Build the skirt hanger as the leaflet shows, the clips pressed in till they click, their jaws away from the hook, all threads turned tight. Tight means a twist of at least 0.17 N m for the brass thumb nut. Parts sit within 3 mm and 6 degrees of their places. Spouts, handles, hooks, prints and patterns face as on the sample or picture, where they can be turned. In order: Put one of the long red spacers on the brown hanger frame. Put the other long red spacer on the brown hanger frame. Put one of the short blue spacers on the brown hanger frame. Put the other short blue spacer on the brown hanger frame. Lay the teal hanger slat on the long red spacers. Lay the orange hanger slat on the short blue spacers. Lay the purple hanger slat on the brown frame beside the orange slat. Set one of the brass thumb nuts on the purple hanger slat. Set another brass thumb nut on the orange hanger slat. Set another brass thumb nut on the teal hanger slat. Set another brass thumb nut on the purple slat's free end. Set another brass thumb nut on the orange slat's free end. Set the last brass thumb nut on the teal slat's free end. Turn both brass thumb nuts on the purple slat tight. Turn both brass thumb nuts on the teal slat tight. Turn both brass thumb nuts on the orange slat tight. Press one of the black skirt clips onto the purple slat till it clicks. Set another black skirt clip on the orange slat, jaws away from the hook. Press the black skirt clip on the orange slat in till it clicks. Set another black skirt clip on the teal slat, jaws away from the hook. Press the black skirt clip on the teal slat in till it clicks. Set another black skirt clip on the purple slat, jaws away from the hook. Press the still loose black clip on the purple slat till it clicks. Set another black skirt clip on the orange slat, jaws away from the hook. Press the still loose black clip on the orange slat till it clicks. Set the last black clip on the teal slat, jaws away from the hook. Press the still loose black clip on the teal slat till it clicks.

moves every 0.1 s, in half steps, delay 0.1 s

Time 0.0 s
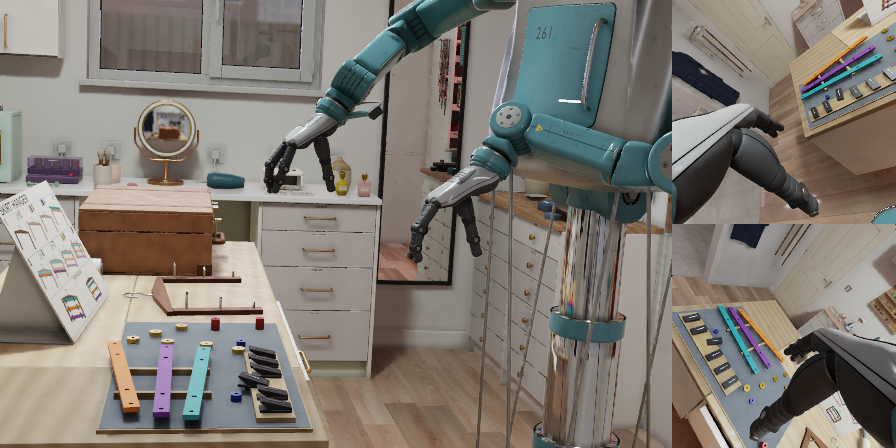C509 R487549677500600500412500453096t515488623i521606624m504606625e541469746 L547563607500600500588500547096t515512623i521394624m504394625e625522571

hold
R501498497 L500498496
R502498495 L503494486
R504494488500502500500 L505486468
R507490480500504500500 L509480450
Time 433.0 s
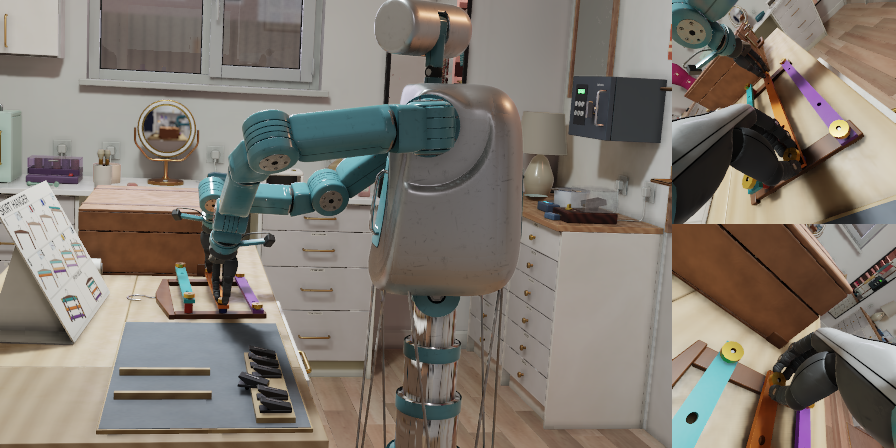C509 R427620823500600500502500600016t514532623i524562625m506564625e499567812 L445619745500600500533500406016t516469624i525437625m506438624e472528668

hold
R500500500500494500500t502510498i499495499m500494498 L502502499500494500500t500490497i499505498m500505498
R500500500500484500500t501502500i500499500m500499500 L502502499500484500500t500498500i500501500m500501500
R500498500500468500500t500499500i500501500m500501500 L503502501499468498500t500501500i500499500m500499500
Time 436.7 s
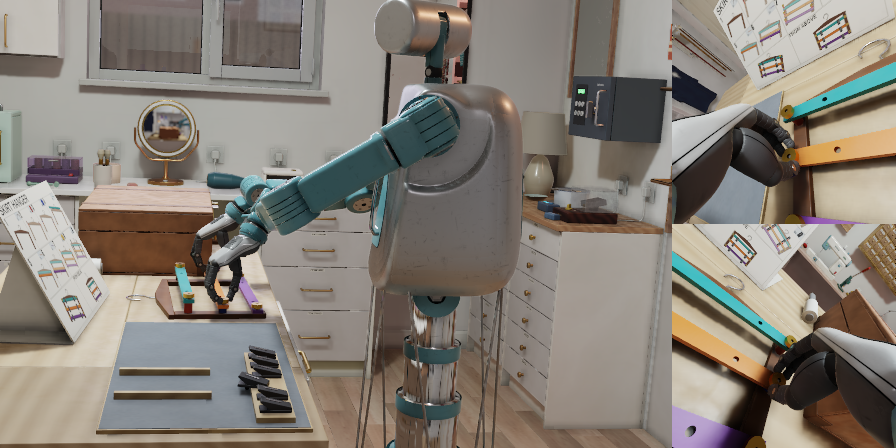C509 R428620823500600500400500495016t516532623i523563625m506564625e520570849 L445620745500600500575500566016t515468623i524437625m506437624e481560692

R501500502500516500500 L502498499500510500500
hold
Lt500489497i498507498m500505498
Lt499490498i499506499m500504499
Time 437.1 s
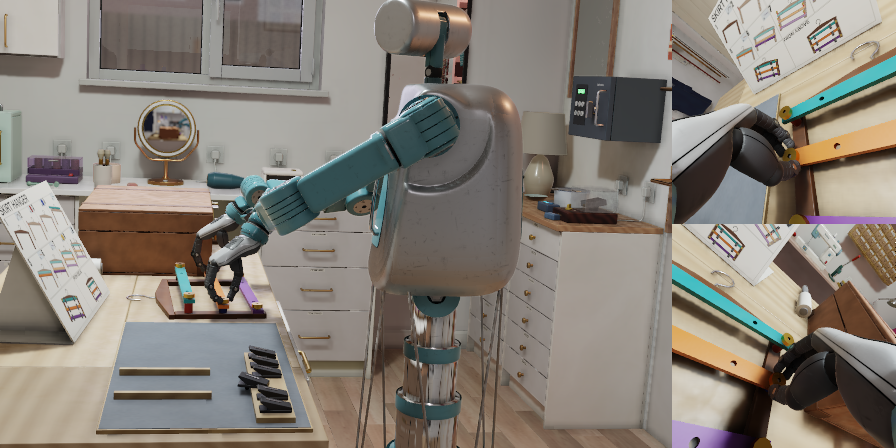C509 R428620823500600500400500505016t515532623i523563625m506564625e520571848 L445619745500600500580500561017t516469624i524437625m506437625e481560691

hold
Lt499490497
hold
Rt502520493i499491497m500489495 Lt500485495i498508497m500507497
Rt503526490i499488496m500486494 Lt500481493i498510496m500509496
R502500499500504500500t503527489i498487495m500485493 L500500500500504500500t500480493i498512496m500510496
R502500499500512500500 L502500499500512500500
R502500499500518500500 L502500499500518500500i498511497
R500500500500520500500t504527489i498488496 L500500500500520500500
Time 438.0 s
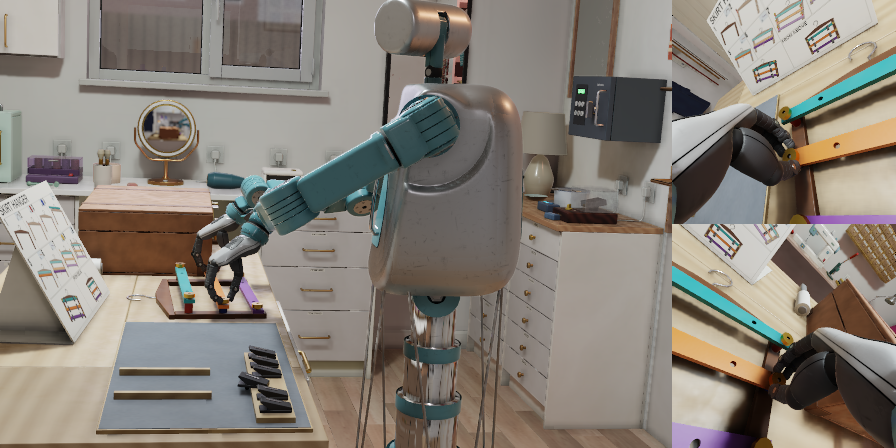C509 R428620823500600500400500509015t515533623i524562624m507564625e520572847 L445619745500600500582500558015t516468624i524438625m506438625e481560690

R500500500500520500500 L500500500500520500500
R500500500500520500500 L500500500500520500500t500477492i498512496m500511496
R500500500500520500500 L500500500500520500500t500475490i497514495m500512495
R500500500500520500500 L500500500500520500500t500472488i497515494m500513494
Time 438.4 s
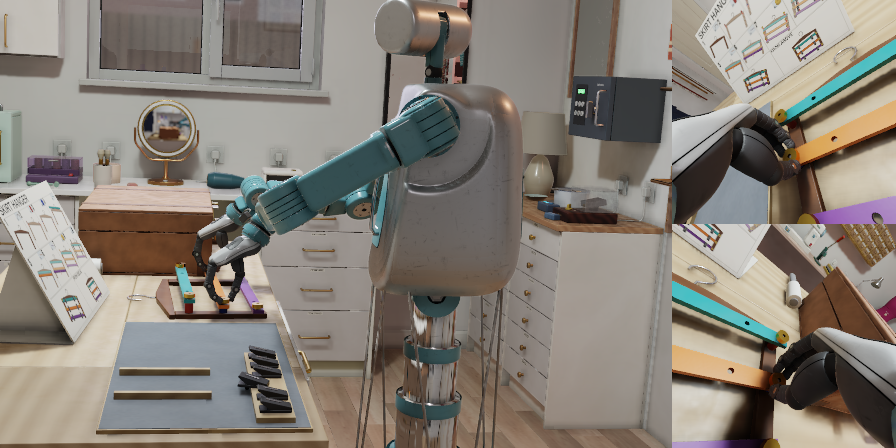C509 R428620823500600500403500523015t514533624i524562624m507564625e520573844 L445619745500600500589500546015t516468624i524438625m506438625e480559686

R500500500500520500500 L500500500500520500500e494488483
R500500500500520500500t506528488m499484493 L500500500500520500500
R500500500500520500500 L500500500499520498500
R500500500500520500500 L500500500499520498500
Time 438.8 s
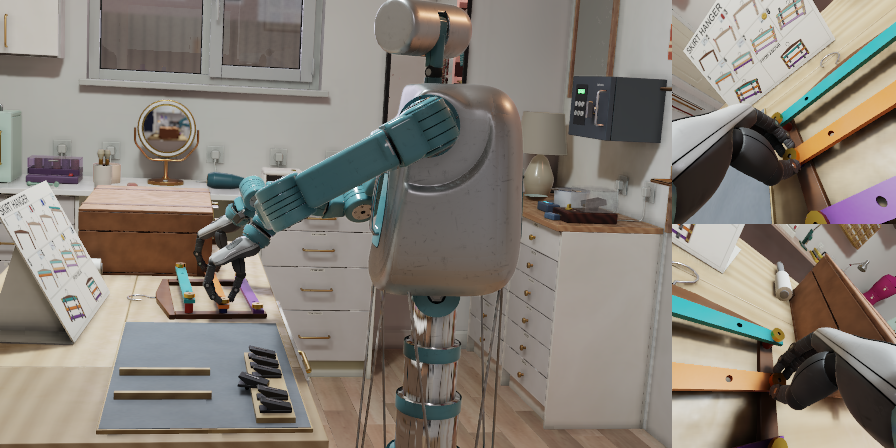C509 R428620823500600500407500537015t513533623i524561624m507564625e519575841 L445619745499600500595501532014t517468624i524438625m506438625e480557682

R500500500500518500500 L500500500500518500500
hold
hold
R500500500502506499500t508527488 L500500500500506500500
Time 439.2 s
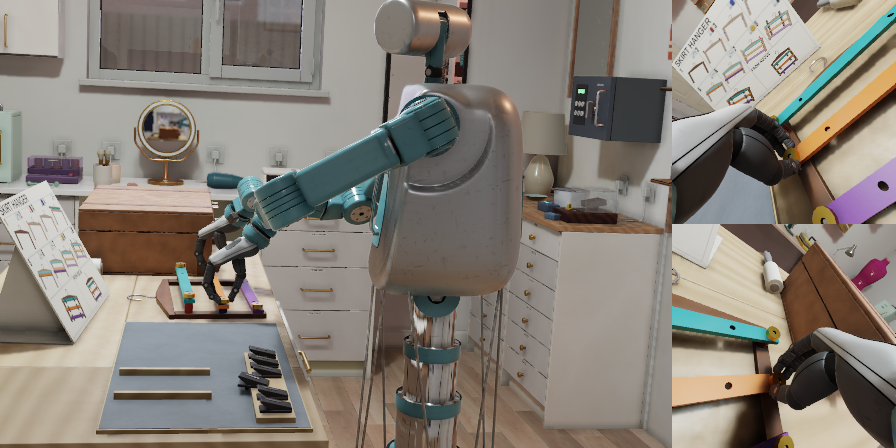C509 R428620823500600500412500547015t513533623i524562625m507564625e518576839 L445619745500600500598500522014t517467624i524438625m506438625e479556680

R500500500502510499500 L500500500500510500500
R500500500500512500500 L500500500502512499500t498473488
R500500500500512500500 L501500502500514500500
R500500500500512500500 L501500502500514500500
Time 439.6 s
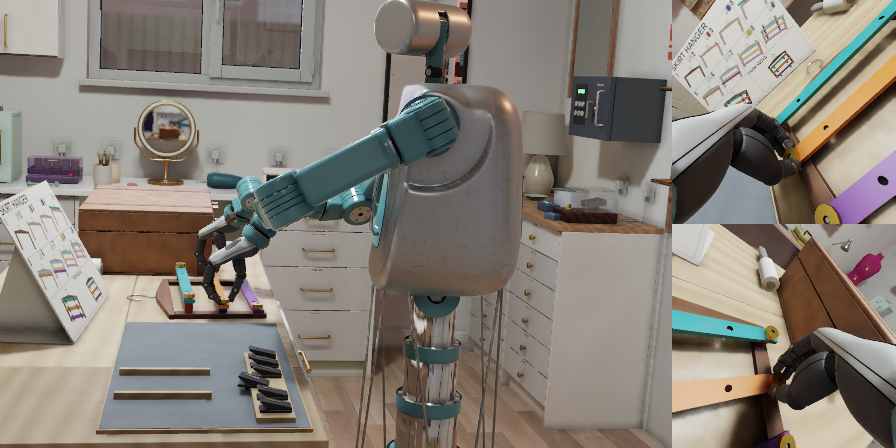C509 R428620823500600500414500552015t515533623i524562625m507564625e518576837 L446619745500600500599500516014t517467624i524438625m506438625e479556678

R500500500500514500500 L500500500500512500500
R500500500500514500500e492496495 L500500500500512500500
R500500500500512500500 L501500502500512500500
R500500500500512500500 L501500502500514500500
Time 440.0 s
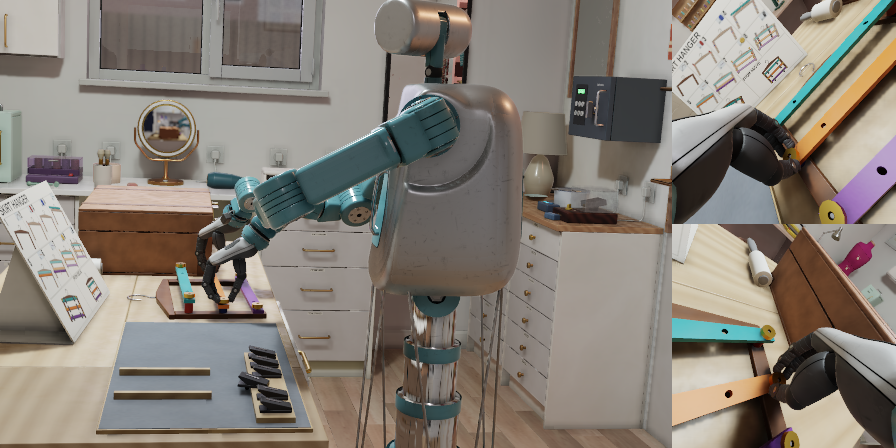C509 R428620823500600500420500559015t515533623i524562625m507564625e516576836 L446619745500600500600501507014t516467624i524438625m506438625e479555676

R499500498499512498500 L500500500499514498500
R499500498499512498500 L500500500499512498500
R500500500500514500500 L500500500500512500500
R500500500500514500500 L500500500502512499500
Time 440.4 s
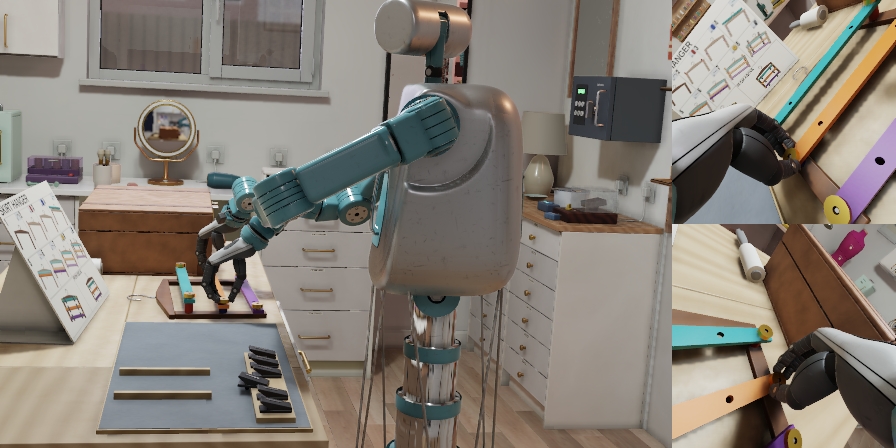C509 R428620823500600500425500566015t514533623i524562625m507564625e515576834 L446619745500600499600500499014t516467624i524438625m506438625e479554674

R500500500500512500500 L500500500502514499500
R500500500500512500500 L500500500500514500500
R500500500500512500500 L501500502500512500500e495488493
R500500500500514500500t508527489i497487496 L501500502500512500500t497473488i498515495
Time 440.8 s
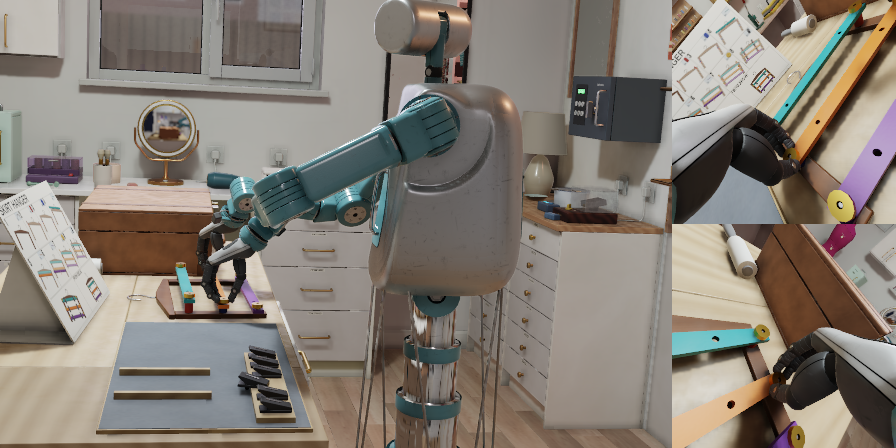C509 R428620823500600500431500572014t514533623i524562625m507564625e514576832 L446619745500600500599500490014t517467624i524438625m506438625e479553672

R500500500500514500500 L500500500500512500500
R499500498500512500500 L500500500500514500500
R499500498500512500500 L500500500500512500500
L500500500500508500500
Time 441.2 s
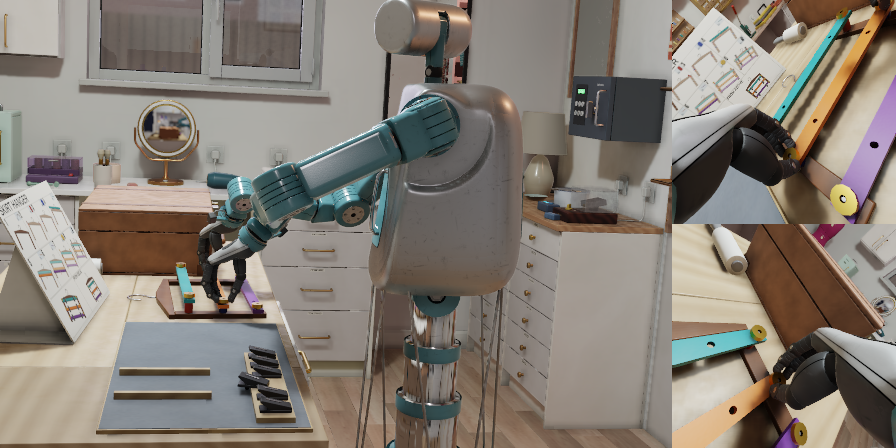C509 R428620823500600500437500578015t514533623i524562625m506564625e512576829 L445619745500600500598500481014t516467623i525438625m506438625e478551670

hold
L501500502
Rt509527488i497487495
hold
R500500500500504500500 L501500502499504498500
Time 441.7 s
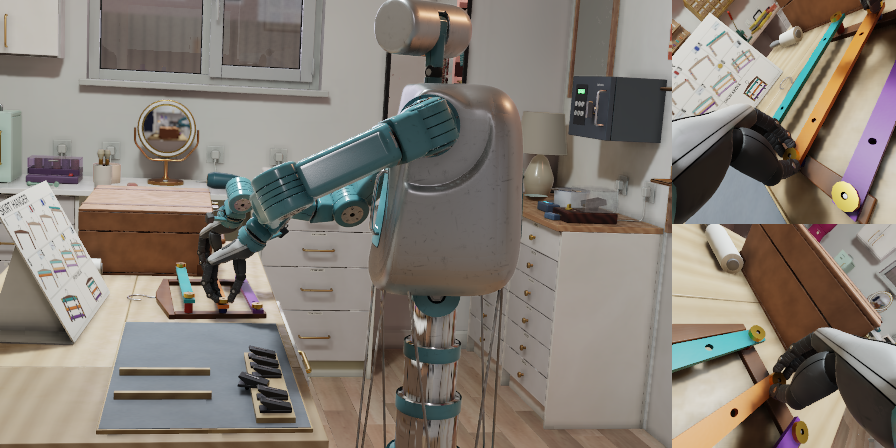C509 R428620823500600500440500580015t514533623i524562625m506564625e512576828 L445619745499600500598501478014t516467623i525438625m506438625e478551670

R502500499500508500500 L501500502499508498500
R502500499500510500500 L503500501500510500500
R500500500500512500500 L503500501500512500500
R500500500500512500500 L501500502500512500500
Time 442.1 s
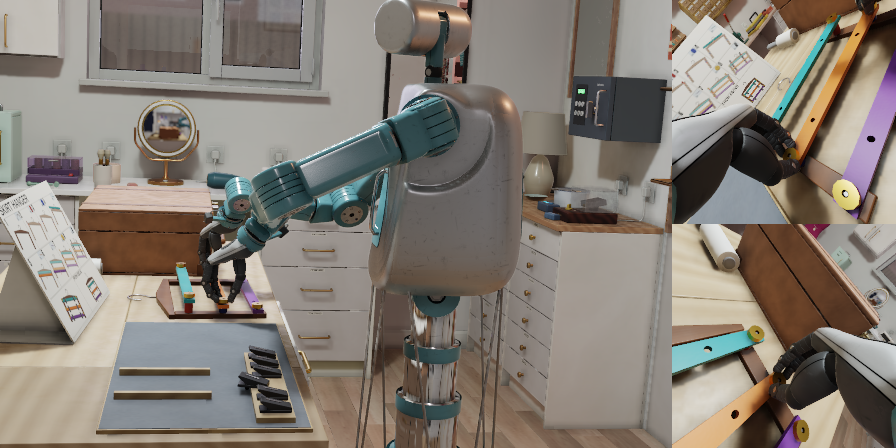C509 R428620823500600500443500582015t515533623i523562625m506564625e512576828 L446619745500600500597500475014t516467623i525438625m506438625e478551669

R500500500500512500500 L501500502500512500500
R500500500500514500500 L500500500500512500500
R499500498500514500500 L500500500500512500500
R499500498500512500500 L500500500502512499500
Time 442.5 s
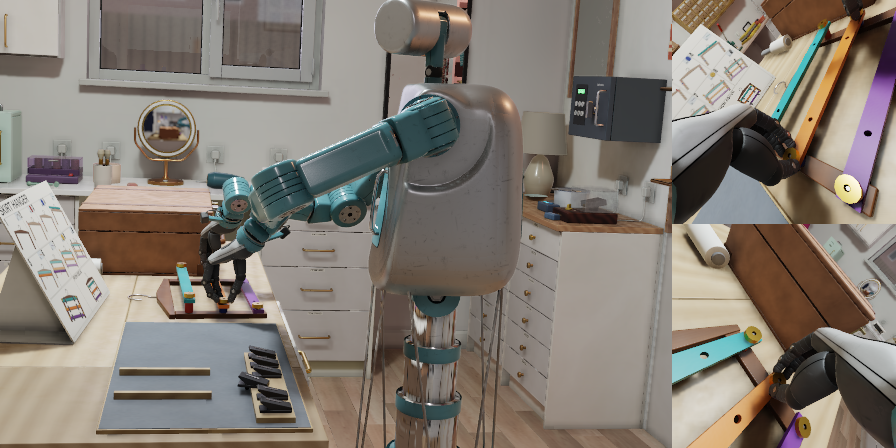C509 R428620823500600500450500587015t515533623i523562625m506564625e510575825 L446619745500600500595500468014t516467623i525438625m506438625e478550668

R499500498500512500500 L501500502502512499500t496473489
R499500498500512500500 L501500502500512500500
R499500498500512500500 L500500500500512500500
R499500498499512498500 L500500500499510498500
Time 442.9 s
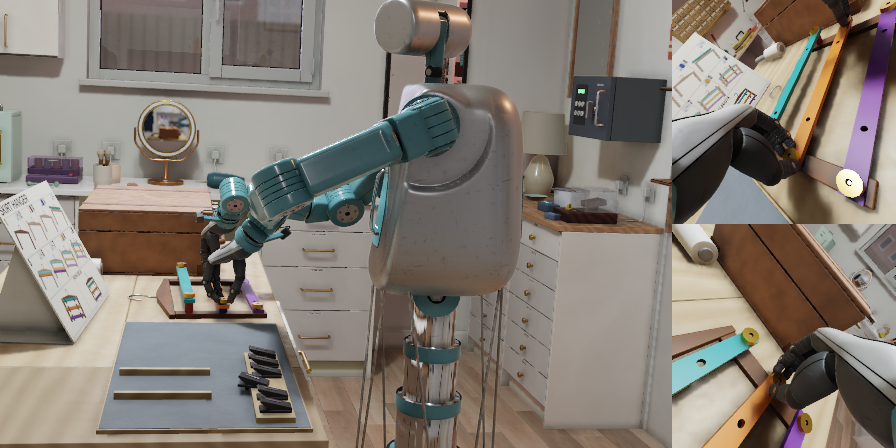C509 R428620823500600501456499590015t515533623i523562625m506564625e509575823 L446619745500600500592501461014t516467624i525438625m506438625e478549666

R500500500499512498500t510527488i498487495m499483492 L500500500499510498500
R500500500500512500500 L501500502500512500500
R501500497498512501500 L501500502500512500500
R501500497500510500500 L501500502500510500500
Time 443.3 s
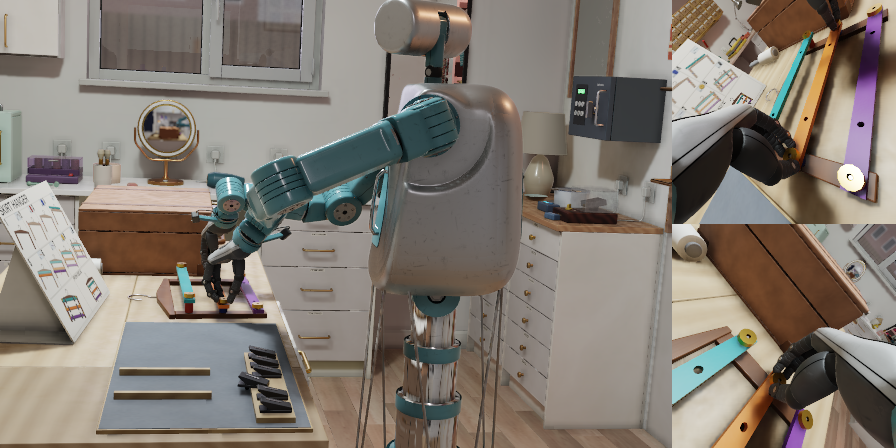C509 R428620823500600500464500593014t515533623i524562625m506564625e507574821 L446619745500600500589500454014t515467624i525438625m506439625e478548665

R499500498500506500500
hold
hold
R500500500500504500500 L503502501500504500500
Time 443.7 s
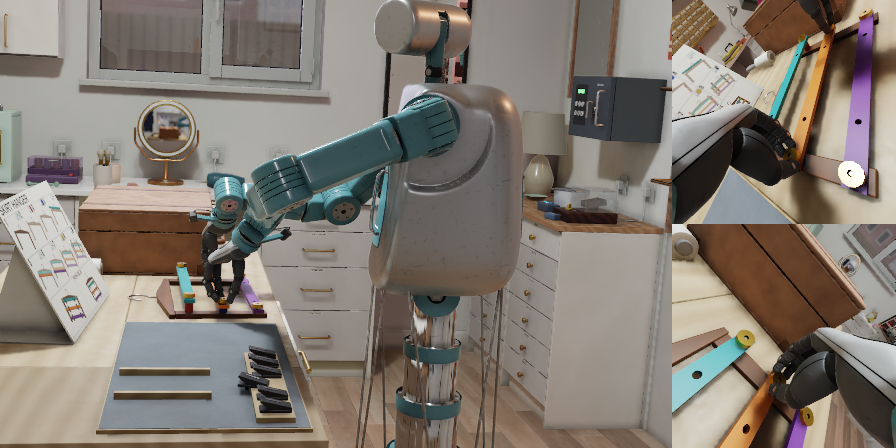C509 R428619823500600500468500595014t515534623i524562625m506564625e506574820 L445619745500600500587500451014t515468624i525438625m506439625e478547665

R502500499500508500500 L503502501500508500500
R502500499500510500500 L503500501500510500500
R499500498500510500500 L503500501500510500500
R499500498500510500500 L503502501500510500500
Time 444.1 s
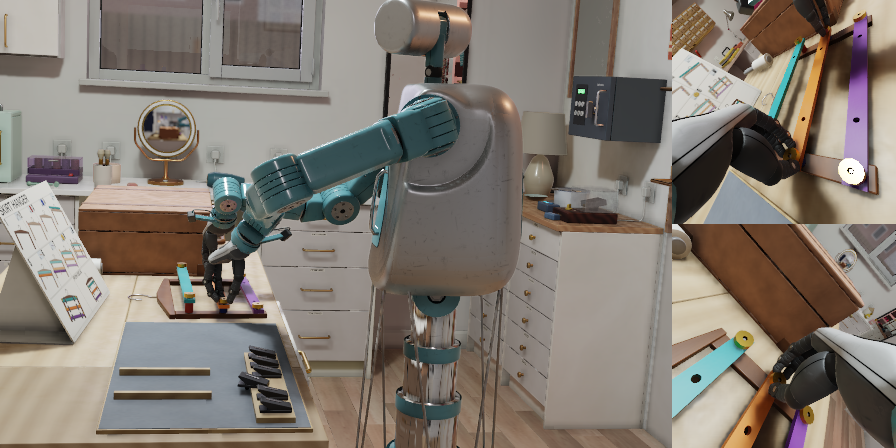C509 R428620823500600500472500596014t516534623i524562625m506564625e506573819 L446619745500600500585500448014t515467624i525438625m506439625e478547664

R500500500500508500500 L501502502500510500500
R500500500500506500500 Le496490501
hold
hold
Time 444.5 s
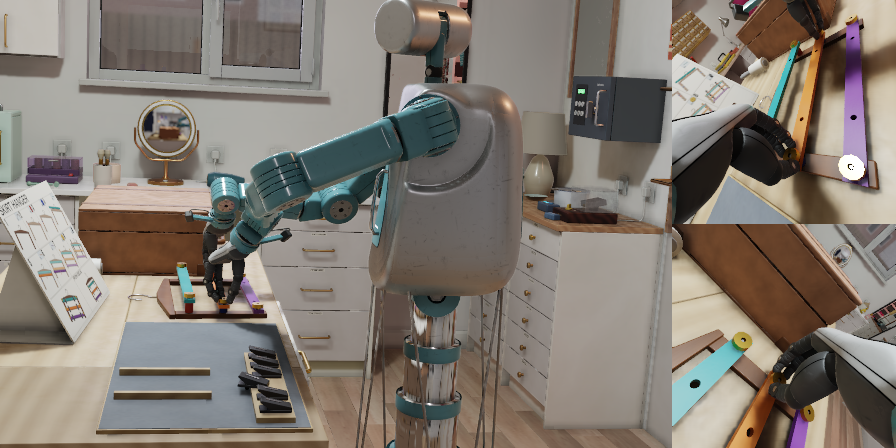C509 R428619823500600500476500597014t515534623i524562625m506564625e505573818 L446619745499600500583501444014t515467624i525438625m506439625e478546664

hold
Rt505514496i498493498m500491497 L503502501t498486495i498507497m500506497
R500502500t500499500i500499500m500499500 Lt500501500i500501500m500501500
Ri500501500m500501500 Li500499500m500499500
R502500499t501499500i500502500m500501500 L503500501t500501500i500499500m500498500
R502492499t501499500i500503500m500501500 L503492501t499501500i500498500m500497500
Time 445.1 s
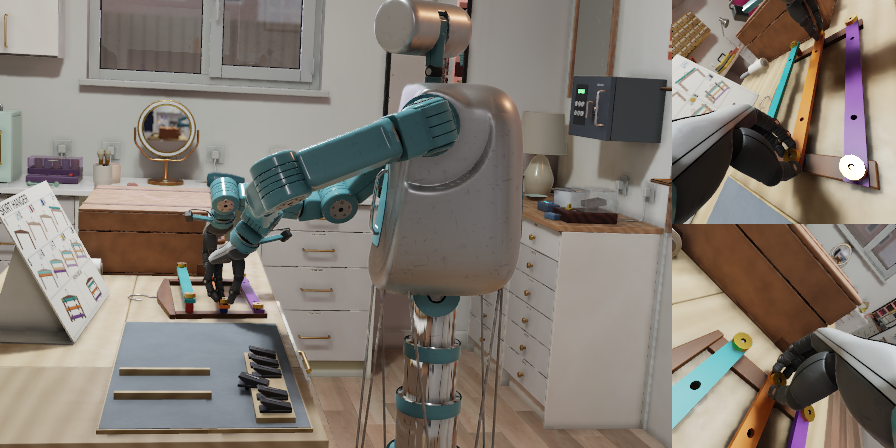C509 R428620823500600500477499597018t514532624i525563625m506566626e505572818 L446619745499600500583501444017t516470624i525437625m506438625e478545664

R502480499t501498500i500503500m500502500 L500482500t499502500i500497500m500497500
R500460500t500491500i499508500m500507499 L500462500t499508500i500492500m501492500
R500446500i499507500 L499446498i499494500m501493500
R498438501i499504500m500503500 L499436498t500505500
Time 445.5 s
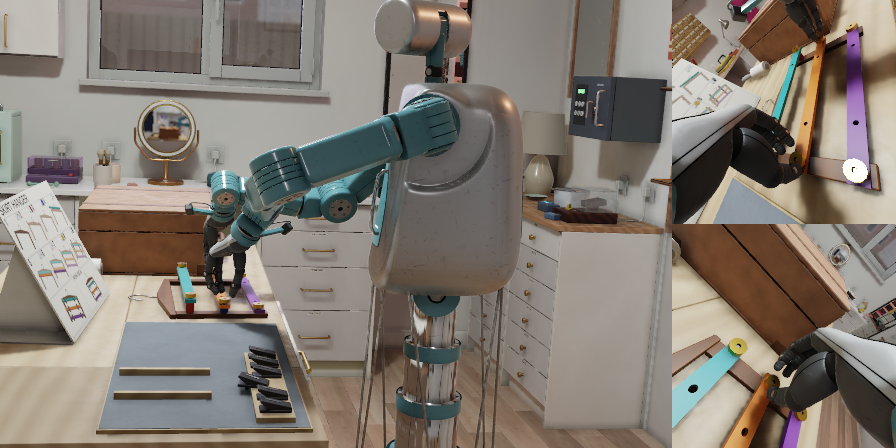C509 R428614823500600500477500597028t515527624i524569625m506571625e504572818 L446614746499600500582501443028t515474624i525431625m506432625e477543663

R498438501i500501500 L497440499499500498500
R500452500 L500454500e492468496
R500472500t500499501 L500470500e493476498
R501486502e495494508
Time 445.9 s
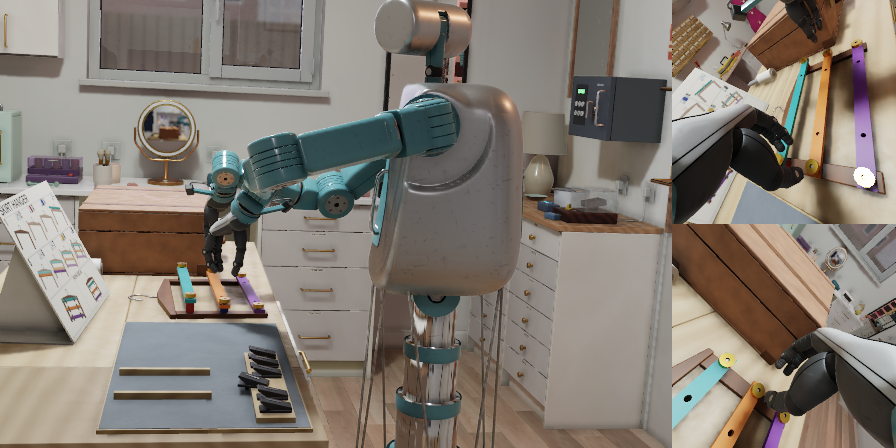C509 R428603823500600500477500597034t515523624i524572625m506573625e502570820 L446604745500600500582500443034t515478624i524429625m507428625e476537661

hold
hold
hold
R499502498
Li499499500 B500501503
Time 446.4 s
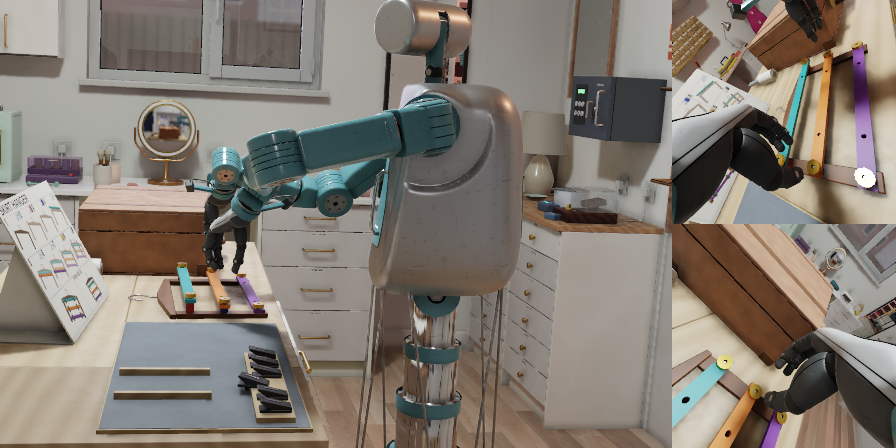C509 R428602823500600500477500597035t515522625i524572625m506572625e502569821 L446602745500600500582500443034t515478624i524429625m507428625e476535661

B501504510
L500498500 B501509521
B501514533
B501518544
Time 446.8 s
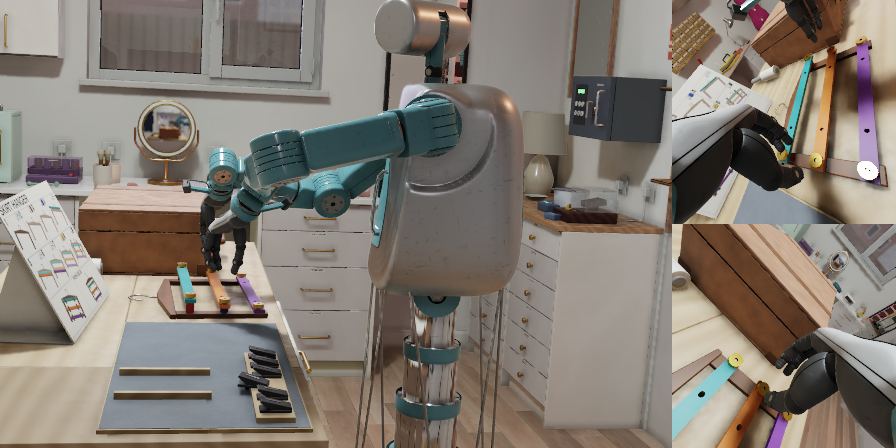C509 R425602817500600500474500597035t515522625i524572625m506572625e499569817 L446602741500600500584500446034t515478624i523428625m507428625e478535657

B502522553
B502526561
B502529568
B501531573
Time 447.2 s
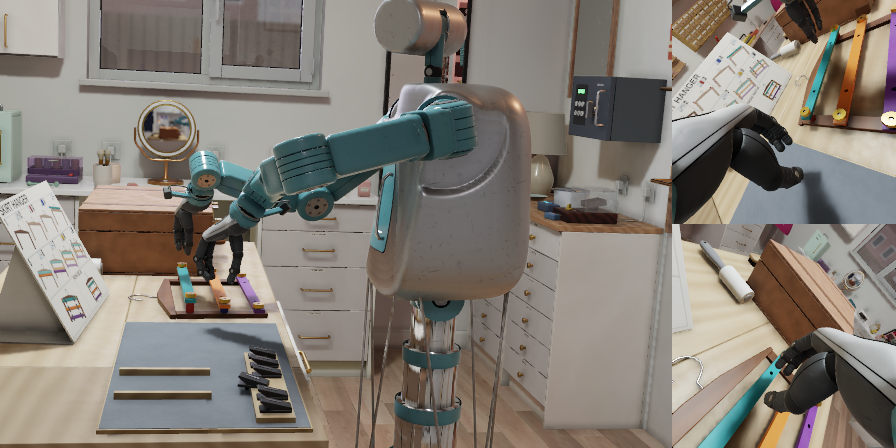C509 R416602791500600500462500592035t515522625i524572625m506572625e487569797 L446602718500600500590500457034t515478624i523428625m507428625e491535636

B501532577
B501533578
B502533578
B502532576
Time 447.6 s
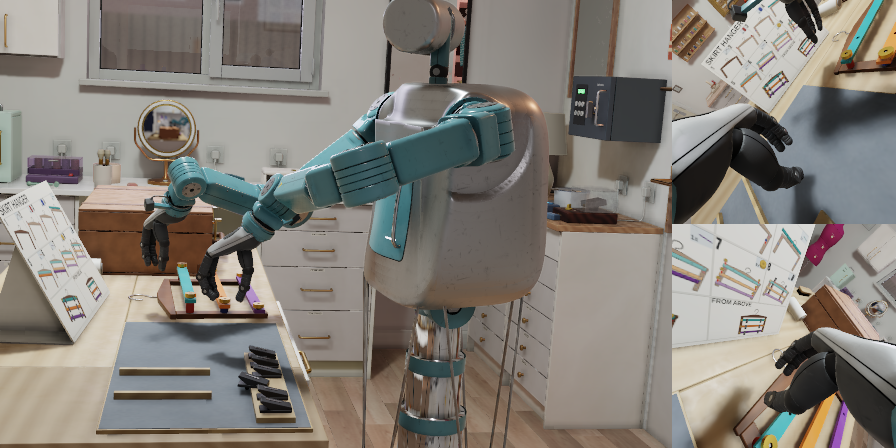C509 R408602737500600501440500580035t515522625i524572625m506572625e476569765 L456602674500600500598500481034t515478624i523428625m507428625e517535609

B501530573
B501528567
L501500502 B501525561
B502522553
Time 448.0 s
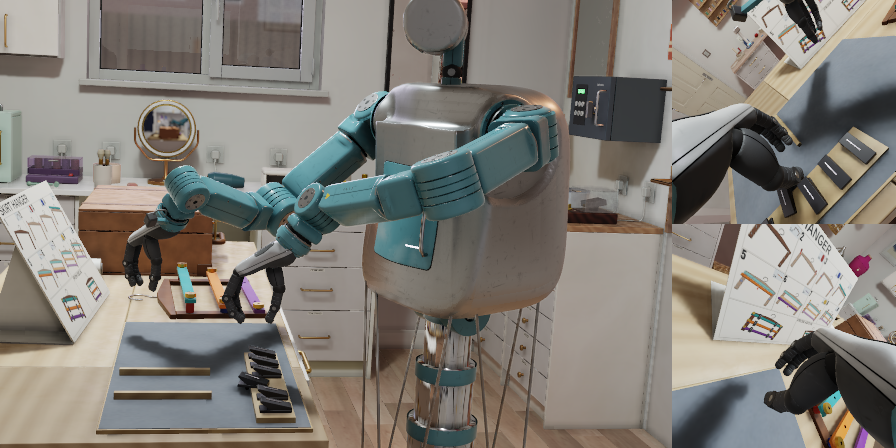C509 R412602690500600501424499564035t515522625i524572625m506572625e473569733 L473602639500600500600500503034t515478624i523428625m507428625e547535589

B502518543
B501514533
B500509522
B500504510
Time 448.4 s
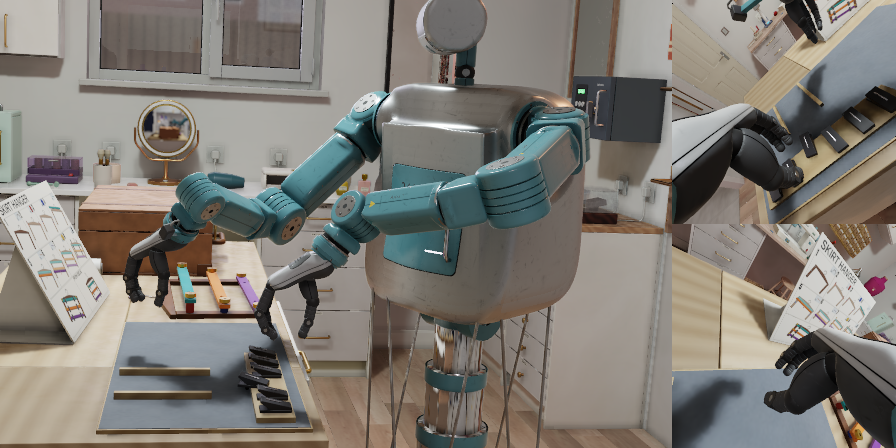C509 R419602664500600501416499554035t515522625i524572625m506572625e474569713 L486602621500600500599500516034t515478624i523428625m507428625e567535580

hold
hold
hold
hold
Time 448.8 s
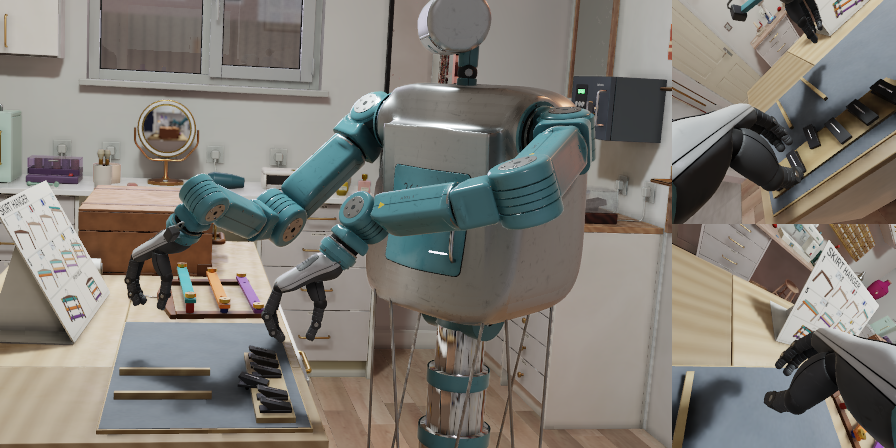C509 R421602659500600500415500552035t515522625i524572625m506572625e474569710 L489602618500600500598500519034t515478624i523428625m507428625e570535580

R505500496500496500500 L502500499
R507500491500492500500 L502500499
R515502484503484501500 L505498496500498500500
R522502474503476501500 L508498493
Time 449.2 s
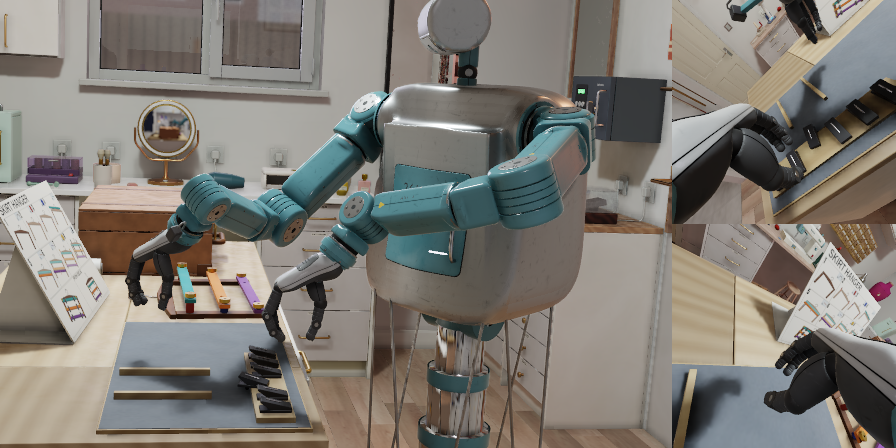C509 R422602659500600500414500550035t515522625i524572625m506572625e475569711 L489602618500600500598500519034t515478624i523428625m507428625e570535580

R530502467503468501500 L509496490500496500500
R533502462503464503500 L511496489500496500500
R536502461503462503500 L515496488500494500500
R536502461503460501500 L518494485500494500500
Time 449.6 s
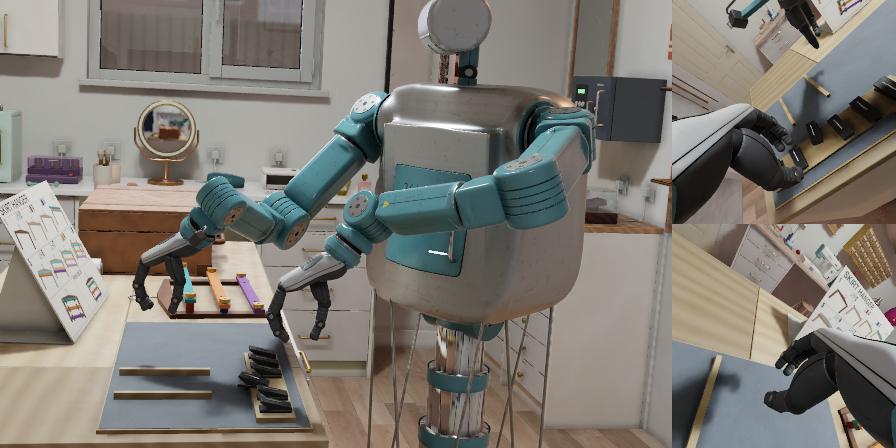C509 R428602652498600502405497530035t515522625i524572625m506572625e476571711 L491601616500600500598500521034t515478624i523428625m507428625e572535579

R536502461503460501500 L521494481500494500500
R536502459503462501500 L523492481500492500500
R536502459503462503500 L526492479500492500500
R536502461503460503500 L528492477500492500500
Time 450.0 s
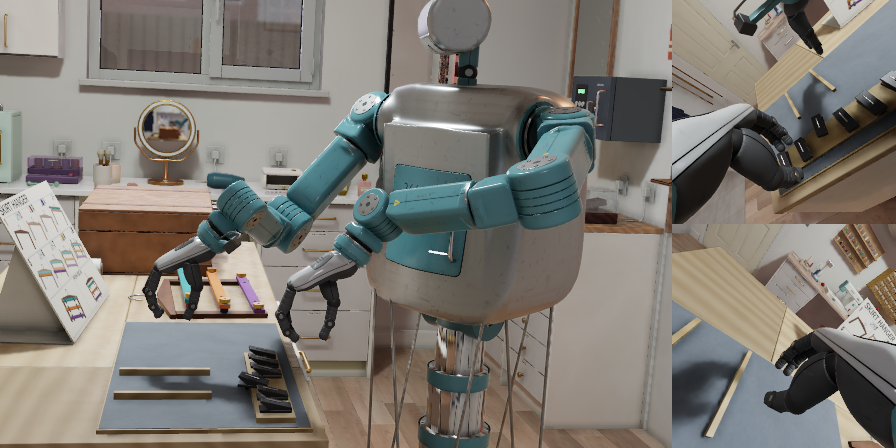C509 R435603644496600504400495502035t515522625i524572625m506572625e478573711 L495600612500600500597500526034t515478624i523428625m507428625e577534577

R536504461503460501500e498498501 L531492474500490500500
R536502461503462501500e497496499 L533490473500488500500
R536502461503462501500e499498496 L533490473500488500500
R536502461503462501500 L532490471500490500500
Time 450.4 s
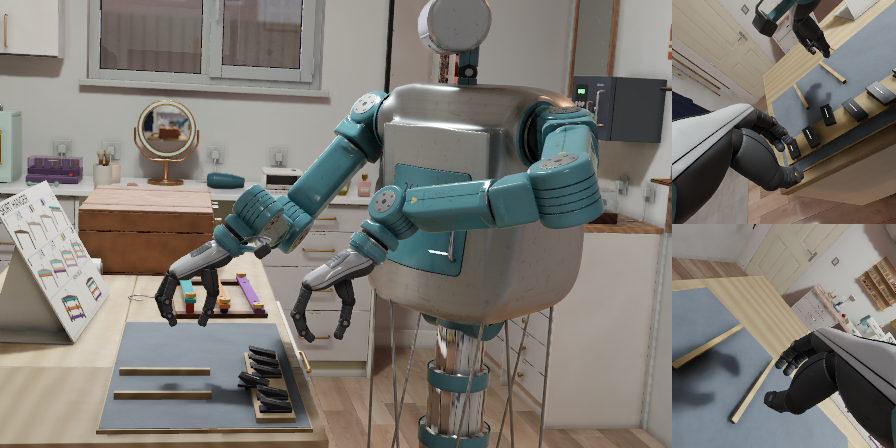C509 R443603635493600505404494474035t515522625i524572625m506572625e478572711 L501598607500600500595500533034t515478624i523428625m507428625e584533575

R536502461503462501500 L533490473500490500500
R536502461503460501500 L533490473499488498500e533484492
R536502461503460503500 L533490473499488498500
R535502461503462503500 L532490471500488500500
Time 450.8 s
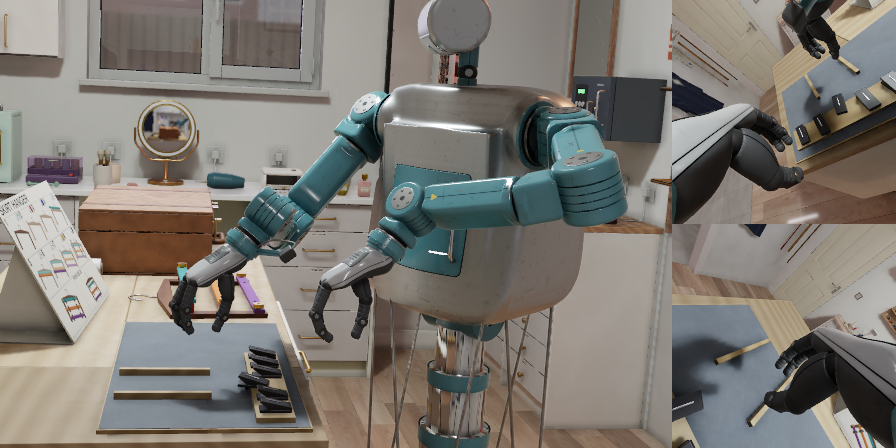C509 R450604627490599505415494448035t515522625i524572625m506572625e478572710 L508596601500600500592500540034t515478624i523428625m507428625e592531573

R536502461503462501500 L532490471500490500500
R536502461503462501500 L534490472500490500500
R536502461503460501500 L533490473500490500500
R536502461503460501500 L533490473500488500500
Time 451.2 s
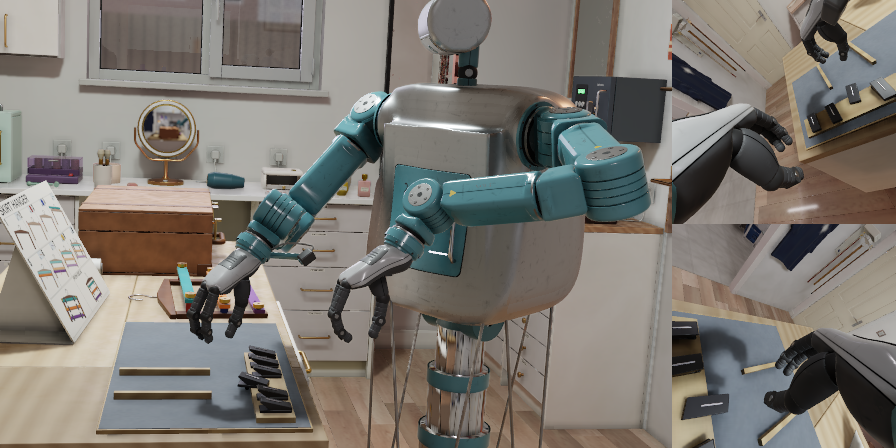C509 R458604619487599504433494426035t515522625i524572625m506572625e479571707 L515594595500600500588500547034t515478624i523428625m507428625e600529572

R536502461503462503500 L533490473500488500500
R535504461503462503500 L532490471500490500500
R536502461503462501500 L531490474500490500500
R536502461503460501500 L529490474500490500500
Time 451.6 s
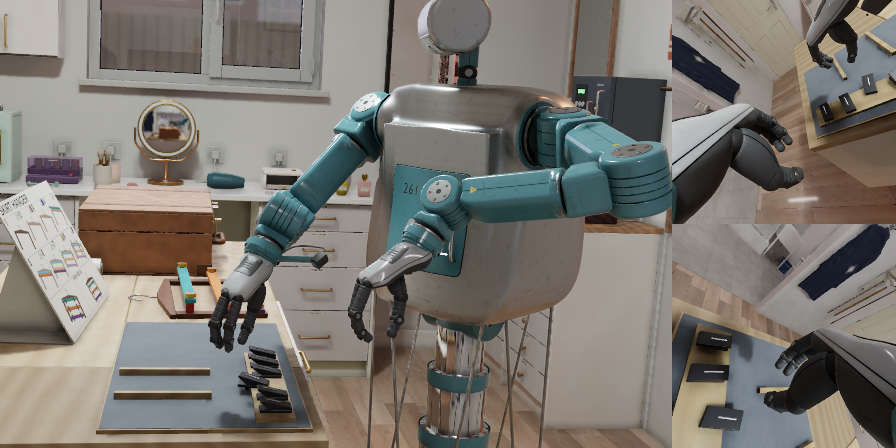C509 R465605611484599503456495410035t515522625i524572625m506572625e479569703 L522592590500600500584500554034t515478624i523428625m507428625e608528572

R535502461503460501500 L526492478499490498500
R535502461503462501500 L525492480499492498500
R536502461503462501500 L522494483500494500500
R536502461503462503500e504472466 L520494484500494500500
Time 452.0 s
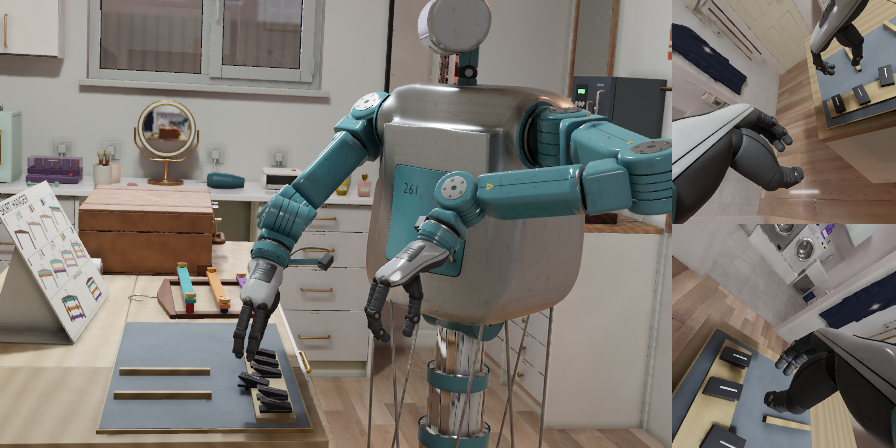C509 R473605602482598500483497402035t515522625i524572625m506572625e480565698 L527590585500600500580500560034t515478624i523428625m507428625e614527573

R533502464503464503500e501466468 L516496485500494500500
R529506470503468501500e500464470 L512496487500494500500
R521518477502476499500e500472477 L509496490
R512528487502486499500e503482484 L510498492500498500500
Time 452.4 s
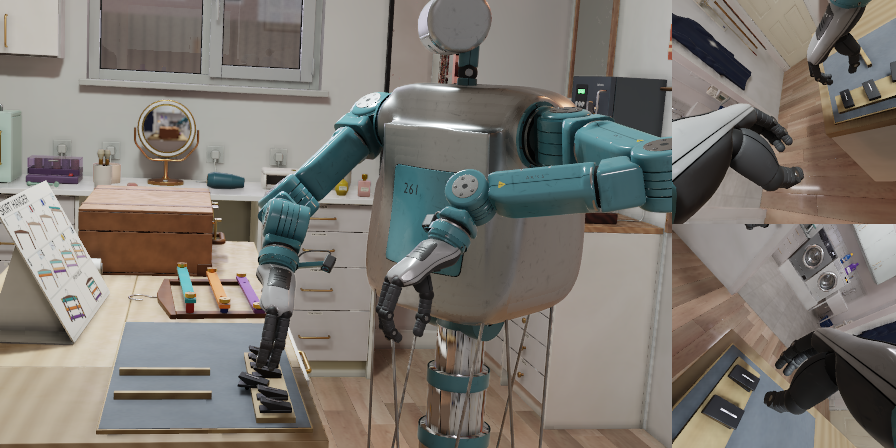C509 R480606595481598498509499400035t515522625i524572625m506572625e481559691 L531589582500600500578500563034t515478624i523428625m507428625e618526574

R506530493500494500500e503492490 L507498495
R503522497e500496496
R500514500 L500500500
hold
